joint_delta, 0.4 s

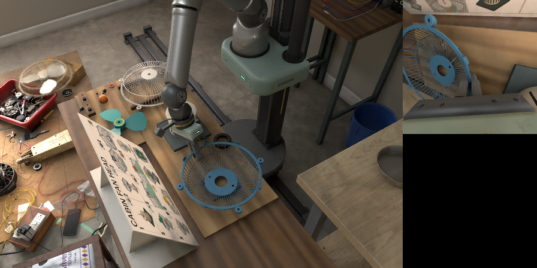R joints -18 43 19 98 14 35 6, 481 366 884, -9 36 -93, 22 -90 -37, 7. Torso joints 530. Base. Camera 765 1011 1797, -28 -59 -76, -88 47 -4

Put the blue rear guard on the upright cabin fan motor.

R503479504499503520505494
